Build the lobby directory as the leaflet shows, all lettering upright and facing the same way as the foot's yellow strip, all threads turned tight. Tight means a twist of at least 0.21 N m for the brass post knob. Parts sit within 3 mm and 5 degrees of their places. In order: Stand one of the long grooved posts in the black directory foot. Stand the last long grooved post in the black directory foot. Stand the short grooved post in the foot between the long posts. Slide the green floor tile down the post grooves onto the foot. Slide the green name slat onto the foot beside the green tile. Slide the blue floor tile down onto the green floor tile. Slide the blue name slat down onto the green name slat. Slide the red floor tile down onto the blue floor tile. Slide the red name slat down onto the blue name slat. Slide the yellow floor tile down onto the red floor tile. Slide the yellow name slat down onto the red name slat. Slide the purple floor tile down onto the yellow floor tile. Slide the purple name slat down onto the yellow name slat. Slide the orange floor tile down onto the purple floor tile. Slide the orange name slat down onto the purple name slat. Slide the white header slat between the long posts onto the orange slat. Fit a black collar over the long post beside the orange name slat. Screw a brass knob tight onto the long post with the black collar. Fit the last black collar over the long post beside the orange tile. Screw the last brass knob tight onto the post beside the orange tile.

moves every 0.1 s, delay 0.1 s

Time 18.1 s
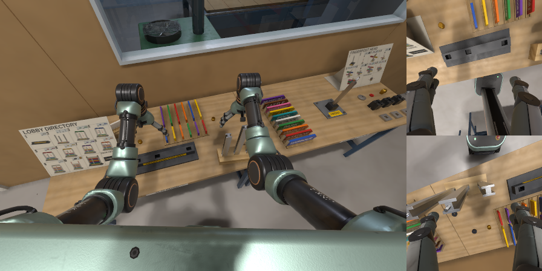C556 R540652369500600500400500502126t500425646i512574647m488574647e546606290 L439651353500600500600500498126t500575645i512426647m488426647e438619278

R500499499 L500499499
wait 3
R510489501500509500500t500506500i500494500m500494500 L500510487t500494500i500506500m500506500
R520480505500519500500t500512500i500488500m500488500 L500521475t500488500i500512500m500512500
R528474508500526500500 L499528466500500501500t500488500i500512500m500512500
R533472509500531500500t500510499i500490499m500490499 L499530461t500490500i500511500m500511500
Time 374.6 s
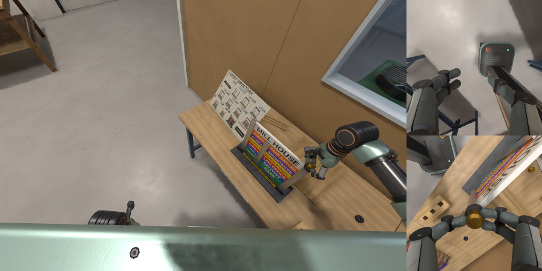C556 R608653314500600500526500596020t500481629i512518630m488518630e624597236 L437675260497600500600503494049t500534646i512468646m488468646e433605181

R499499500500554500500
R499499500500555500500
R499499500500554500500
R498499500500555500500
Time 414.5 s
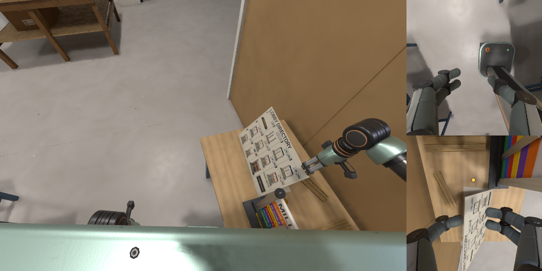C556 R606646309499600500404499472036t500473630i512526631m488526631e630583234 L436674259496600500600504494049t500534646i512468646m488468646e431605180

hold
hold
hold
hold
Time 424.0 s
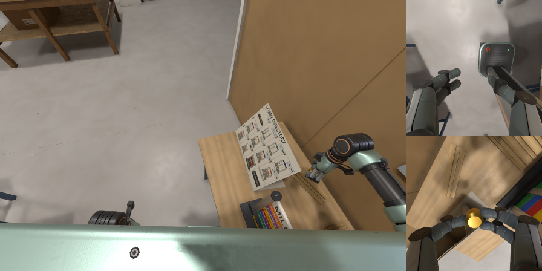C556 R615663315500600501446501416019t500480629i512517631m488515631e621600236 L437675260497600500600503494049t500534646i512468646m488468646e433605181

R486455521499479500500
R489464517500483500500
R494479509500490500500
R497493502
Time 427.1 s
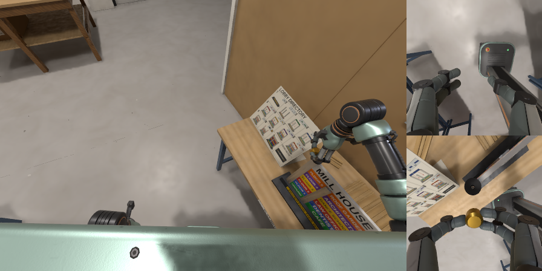C556 R610641325501600500478500403019t500480629i512517631m488515631e621602249 L438675260497600500600503494049t500534646i512468646m488468646e435605182

hold
hold
hold
hold
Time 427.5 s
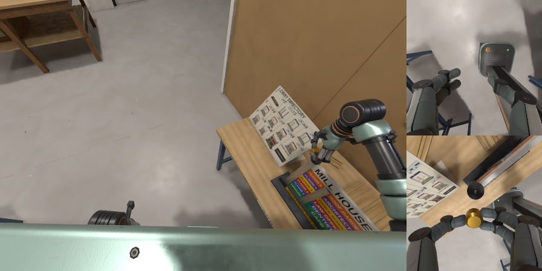C556 R609642325500600500478500402019t500480629i512517631m488515631e617602248 L436675259497600500600503494049t500534646i512468646m488468646e432605181

hold
hold
hold
hold
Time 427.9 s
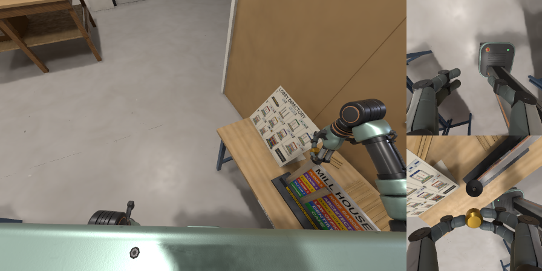C556 R610642325500600500478500402019t500480629i512517631m488515631e619602249 L437675260497600500600503494049t500534646i512468646m488468646e433605181

R499506500
R497512500
R497513499
R498510499
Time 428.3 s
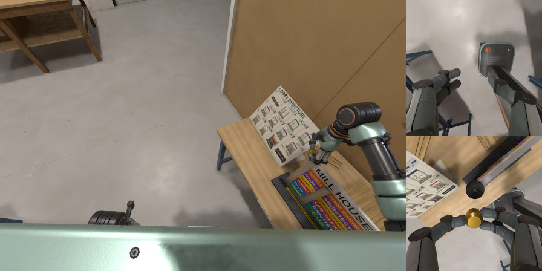C556 R609646325500600500478500402019t500480629i512517631m488515631e617604248 L437675259497600500600503494049t500534646i512468646m488468646e433605181

R499506500
hold
R499499499
hold
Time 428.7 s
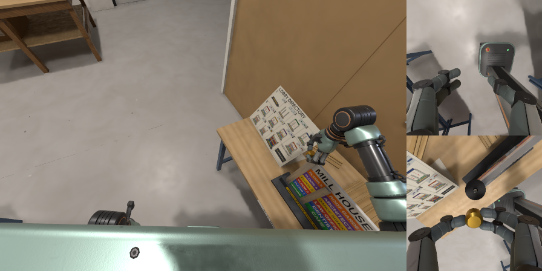C556 R609648325500600500478500402019t500480629i512517631m488515631e615606248 L437675259497600500600503494049t500534646i512468646m488468646e433605181

hold
hold
R511500496
R522501492499500499500
R522501492498500499500
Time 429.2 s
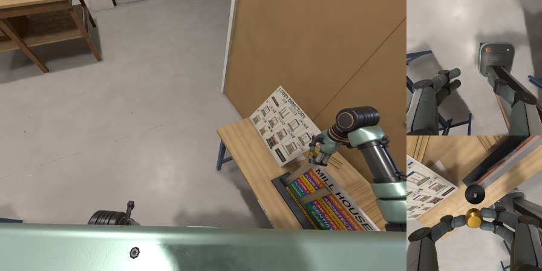C556 R613649324501600499478500402019t500480629i512517631m488515631e617604247 L437675259497600500600503494049t500534646i512468646m488468646e433605181

R517500494
R509500496
R501501498
R499501499
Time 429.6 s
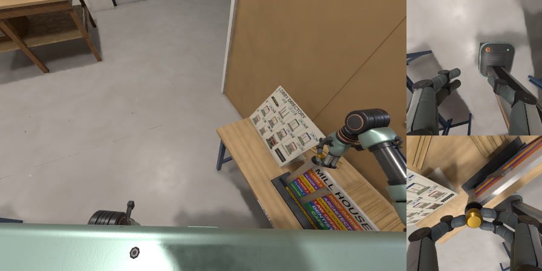C556 R618650322501600498478498403019t500480629i512517631m488515631e621599245 L437675260497600500600503494049t500534646i512468646m488468646e433605181

R499501500
R499501500
R499502499
R499503499
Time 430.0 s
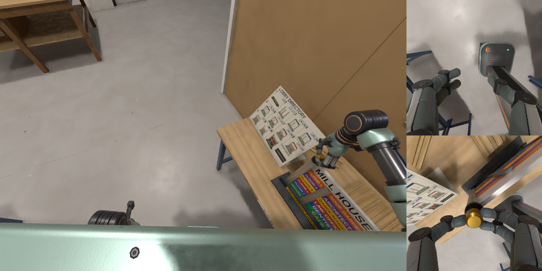C556 R619651322501600498478498402019t500480629i512517631m488515631e621600245 L437675259497600500600503494049t500534646i512468646m488468646e433605181

R499503499
R498501499
hold
hold
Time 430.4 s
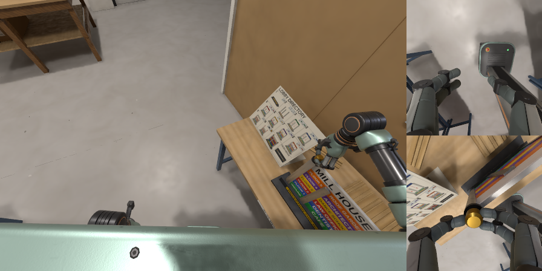C556 R618652322501600498478498403019t500479630i512517631m488515630e620600244 L437675260497600500600503494049t500534646i512468646m488468646e433605181

hold
hold
R499499500501522500500
R499499500502545501500
R499499500502554501500
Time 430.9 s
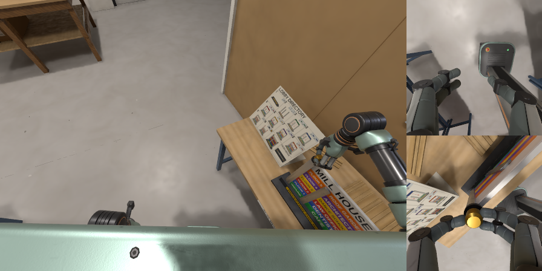C556 R618652322500600499456499410019t500479630i512517631m488515630e620600244 L437675259497600500600503494049t500534646i512468646m488468646e433605181

R499499499501554500500
R499499500501554500500
R499499500500554500500
R499499500500553500500
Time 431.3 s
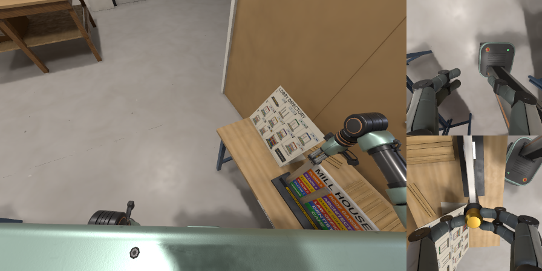C556 R618652323500600500404500471019t500479630i512517631m488515630e621599243 L437675260497600500600503494049t500534646i512468646m488468646e433605181

R499499500500554500500
R499499500500554500500
R499499500500553500500
R499499500500554500500
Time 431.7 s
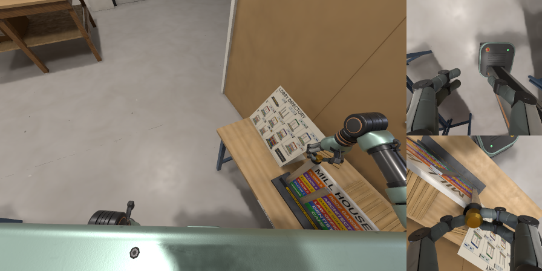C556 R618652323499600500414500550019t500479630i512517631m488515630e621599244 L437675260497600500600503494049t500534646i512468646m488468646e433605181

R500499500500554500500
R500499500500554500500
R500499500500554499500
R499499499500553499500
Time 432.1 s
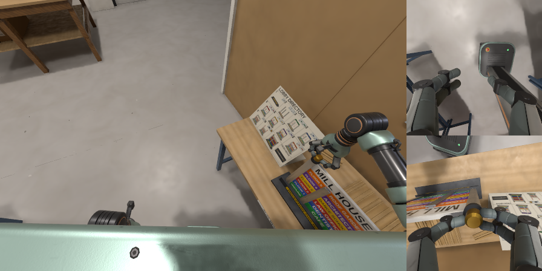C556 R619652323500600500478500597019t500479630i512517631m488515630e621599244 L437675260497600500600503494049t500534646i512468646m488468646e433605181

R499499499500555500500
R500499499500555500500
R500499499500555500500
R499499499500554500500
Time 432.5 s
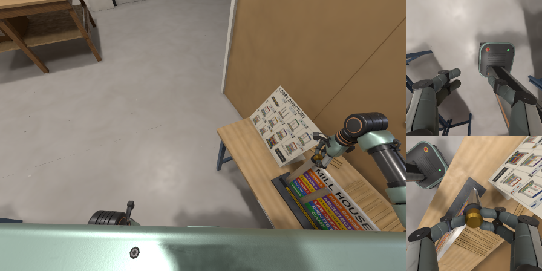C556 R619652323500600500556500583019t500479630i512517631m488515630e621599244 L437675260497600500600503494049t500534646i512468646m488468646e433605181

R499500499500555500500
R499500499500554500500
R499499499500554500500
R499499499500555500500
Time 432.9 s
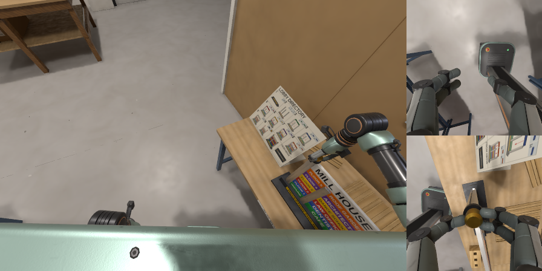C556 R619652323500600500597500526019t500479630i512517631m488514630e621599244 L437675260497600500600503494049t500534646i512468646m488468646e433605181

R499500499500555500500
R499500499500554500500
R499499499500553500500
R499499499500553500500
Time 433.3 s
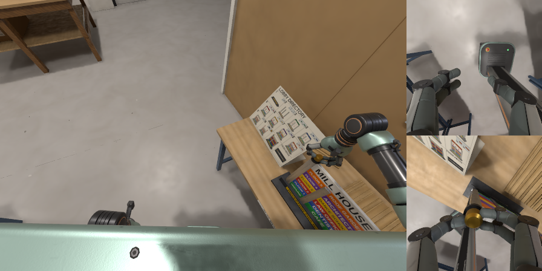C556 R619652323500600500578500438019t500479630i512517630m488514630e622599243 L437675260497600500600503494049t500534646i512468646m488468646e433605181

R499500499500551500500
R499500499500532500500
hold
hold
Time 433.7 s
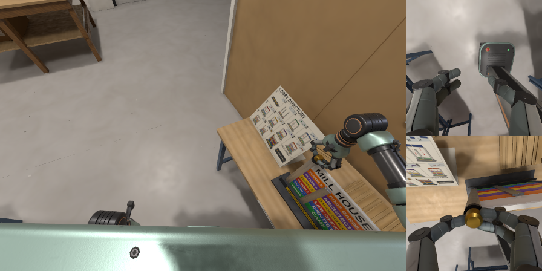C556 R619653322500600500531500405019t500479630i512517630m488514630e621599243 L437675260497600500600503494049t500534646i512468646m488468646e433605181

hold
Rt500503499i500496498m500498499
R500499500500497500500t500500501i500499500m500499500
R500499500500477500500t500498500i500501500m500502500
R500499500500456500500t500497500i500503500m500503500
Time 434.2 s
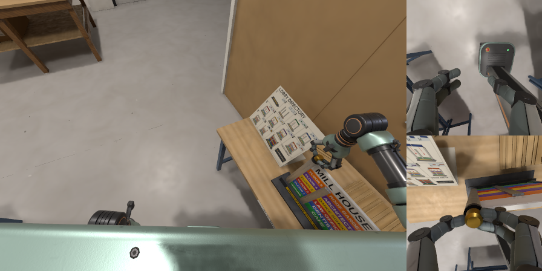C556 R619652322500600500537499407020t500478630i512517631m488515630e621599243 L437675260497600500600503494049t500534646i512468646m488468646e433605181

R500499500500447500500t500497499i500504500m500504500
R499499500500446500500i500503500
R499499500500444500500t500500499
R499499500500444500500t500501500
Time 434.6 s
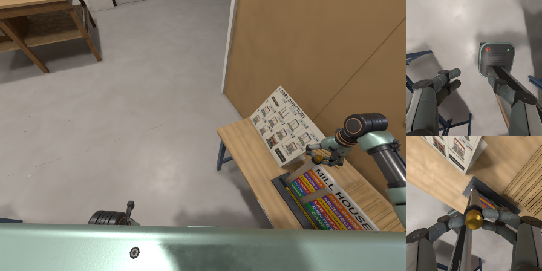C556 R619653322500600500592500462027t500475629i512521631m488518631e621599243 L437675260497600500600503494049t500534646i512468646m488468646e433605181

R499498500500445500500
R499498500500445500500m500502500
R499499499500446500500
R499499499500445500500t500501500m500502500
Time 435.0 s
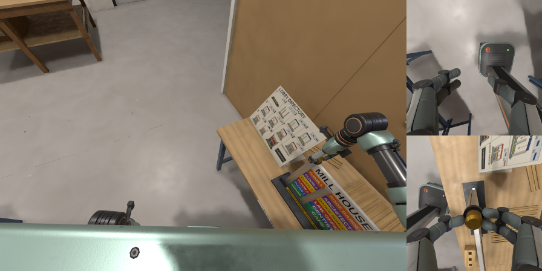C556 R619652323500600500594500533026t500476630i512521631m488519631e621599244 L437675260497600500600503494049t500534646i512468646m488468646e433605181

R499499499500445500500
R499499500500444500500m500501500
R499499499500445500500
R499499499500445500500
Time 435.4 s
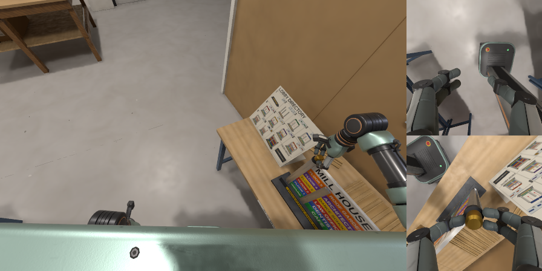C556 R619653323500600500530500596027t500477630i512521631m488521631e621599243 L437675260497600500600503494049t500534646i512468646m488468646e433605181

R499499499500444500500
R499499499500445500500
R499499499500446500500
R499499500500444500500
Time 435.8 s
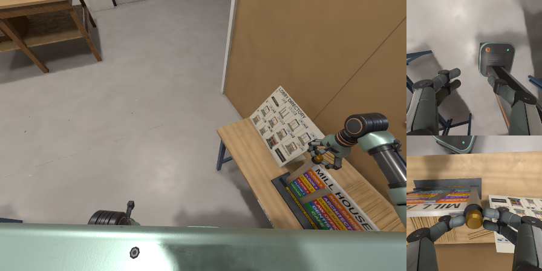C556 R619653323500600500449500586027t500477630i512521631m488521631e622599243 L437675260497600500600503494049t500534646i512468646m488468646e433605181

R499499500500445500500
R499499500500446499500
R499499499500446499500
R499499499500445500500
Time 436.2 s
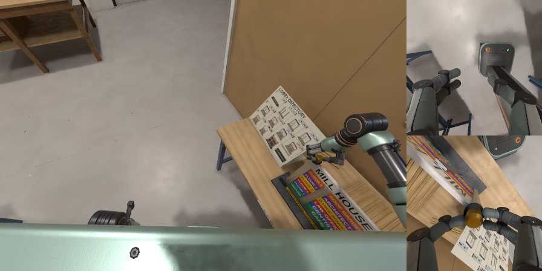C556 R619653323500600500402500519027t500477630i512521631m488521631e621599243 L437675260497600500600503494049t500534646i512468646m488468646e433605181

R500499500500445500500
R500498500500445500500
R499498500500445500500
R499499500500445500500t500505500i500496500m500496500
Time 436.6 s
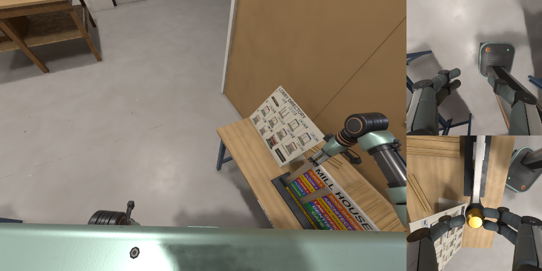C556 R619652323500600500420500441027t500477630i512521631m488521631e621599244 L437675260497600500600503494049t500534646i512468646m488468646e433605181

R498499500500444500500i500495500m500495500
R498499499500452499500t500505500i500495500m500495500
R499499499500491499500t500499500i500500499m500498500
R500499499500532500500t500501499i500498499m500499499
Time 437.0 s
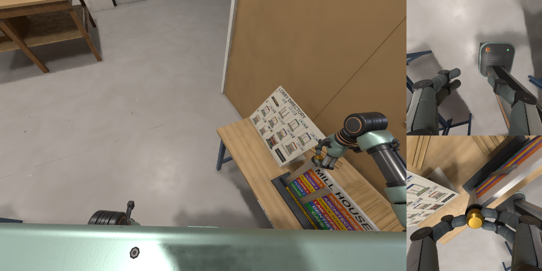C556 R619652323500600500477500403020t500480630i512518631m488518631e621600244 L437675259497600500600503494049t500534646i512468646m488468646e433605181

R500499499501551500500t500504497i500496498m500497498
R500500499500555500500t500507496i500495497m500495497
R499499499500555500500i500495498
R499499499500555500500i500494498m500495498
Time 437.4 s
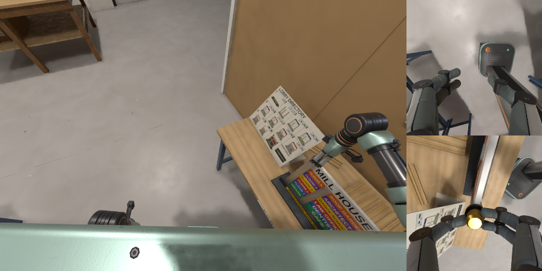C556 R619653323500600500417500445020t500480629i512518630m488517630e621599244 L437675260497600500600503494049t500534646i512468646m488468646e433605181

R499499499500555500500
R499499499500555500500
R499499499500555500500
R499499499500556499500
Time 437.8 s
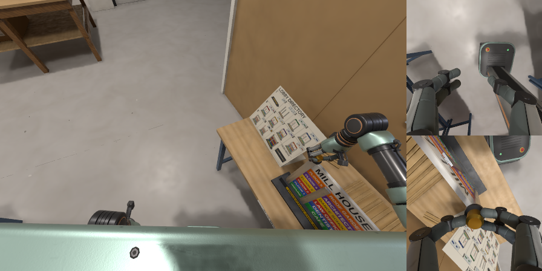C556 R619653323500600500403500525020t500481629i512518630m488517630e621599243 L437675260497600500600503494049t500534646i512468646m488468646e433605181

R499499499500555499500
R499499499500554500500
R499499499500554500500
R499499499500556500500
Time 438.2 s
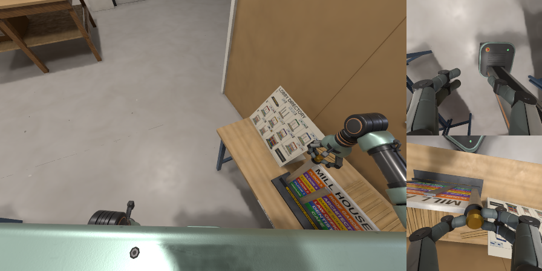C556 R619653322500600500453500588020t500480629i512518630m488517630e621599243 L437675260497600500600503494049t500534646i512468646m488468646e433605181

R498499499500556500500
R498499499500554500500
R498499499500555500500
R499499500500555500500
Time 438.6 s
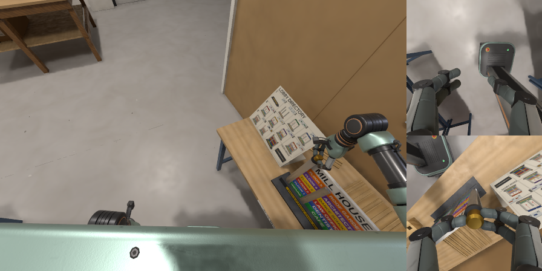C556 R619653322500600500533500594020t500481629i512518630m488517630e622599243 L437675260497600500600503494049t500534646i512468646m488468646e433605181

R499499500500556500500
R499499500500554500500
R499499500500555500500
R499499500500555500500
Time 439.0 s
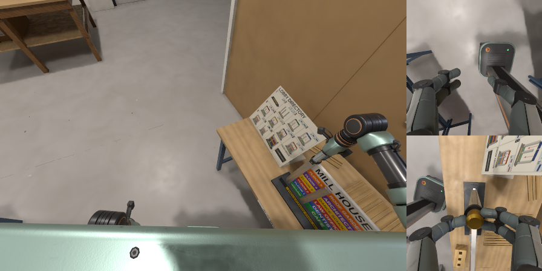C556 R619653323500600500592500538020t500480629i512518630m488517630e621599243 L437675260497600500600503494049t500534646i512468646m488468646e433605181

R499499500499555500500
R499499500500555500500
R499499500500555500500
R499499499500556500500
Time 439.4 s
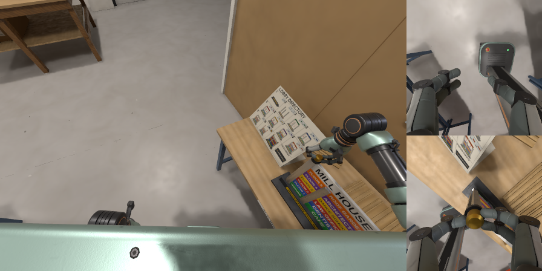C556 R619653323500600500591500458020t500480629i512518630m488517630e621600244 L437675259497600500600503494049t500534646i512468646m488468646e433605181

R499499500500556500500
R500499500500550500500
R499499500500531500500
R499499500500511500500
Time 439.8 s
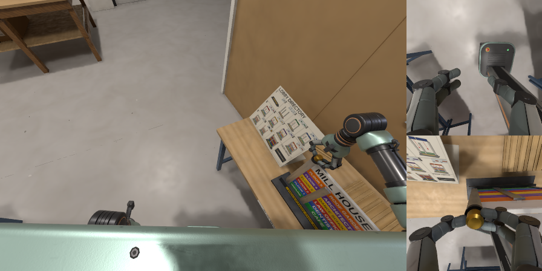C556 R619653323500600500536500407020t500480629i512518631m488517630e621600244 L437675260497600500600503494049t500534646i512468646m488468646e433605181

hold
R499499499
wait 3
Rt500505498i500496499m500496499
Rt500502499i500498499m500498499
Rt500499500i500501500m500501500
Rt500498500i500502500m500502500
Rt500497500i500503500m500503500
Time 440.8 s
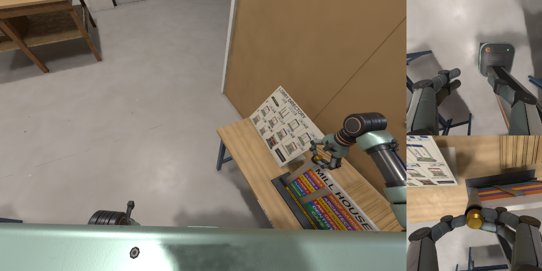C556 R619653323500600500532500405022t500479629i512519631m488518631e621600244 L437675260497600500600503494049t500534646i512468646m488468646e433605181

hold
hold
hold
R499498499500498500500
R499498499500479500500
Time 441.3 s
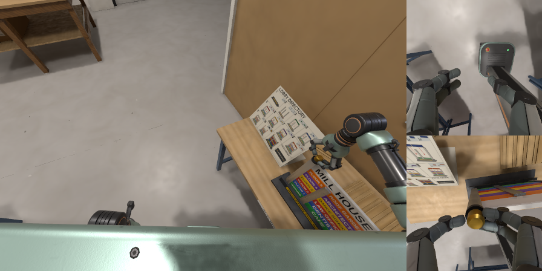C556 R619653323500600500532500405026t500477629i512521631m488520631e621600244 L437675260497600500600503494049t500534646i512468646m488468646e433605181

R499499499500458500500
R498499499500448500500
R498499499501446500500
R499499499501444500500
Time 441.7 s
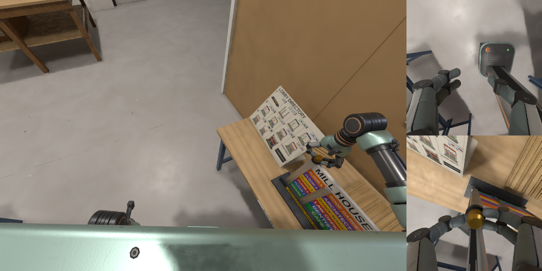C556 R618653323500600500581500442026t500477629i512521631m488521631e621600244 L437675260497600500600503494049t500534646i512468646m488468646e433605181

R499499499500445500500
R499499499500445500500
R499499499500446500500
R500499499500444500500
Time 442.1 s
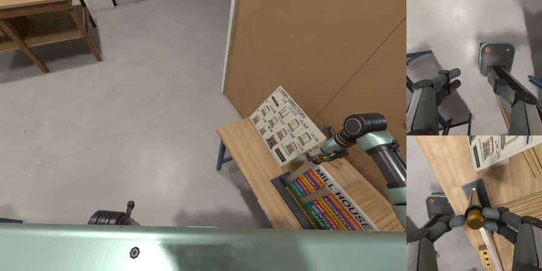C556 R618653322500600500598500521026t500477629i512521631m488521631e621599243 L437675260497600500600503494049t500534646i512468646m488468646e433605181

R500499499500445500500m500501500
R500498499500446500500
R499498499500446500500
R499499499500444500500
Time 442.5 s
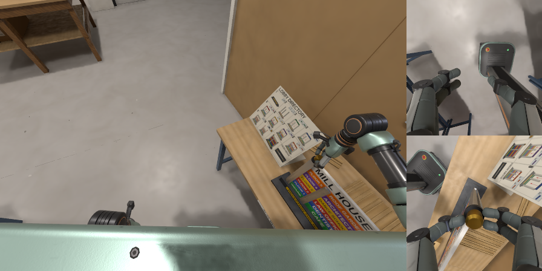C556 R619653322500600500550500586027t500477629i512521631m488521631e621599243 L437675260497600500600503494049t500534646i512468646m488468646e433605181

R499499499500445500500
R500499500500445500500
R500499500500446500500
R500499500500445500500
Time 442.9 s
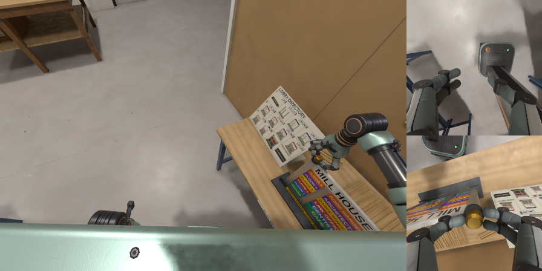C556 R619653322500600500469500595027t500477629i512521631m488521631e621599243 L437675260497600500600503494049t500534646i512468646m488468646e433605181

R499499500500446500500
R499499500500444500500
R499499499500445500500
R499499499500446500500
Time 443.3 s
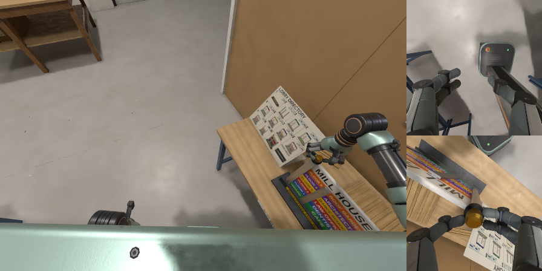C556 R619653323500600500409500541027t500477629i512521631m488521631e621599244 L437675260497600500600503494049t500534646i512468646m488468646e433605181

R499499500501445500500
R499499500501444500500
R499498500500444500500
R499498500500446500500
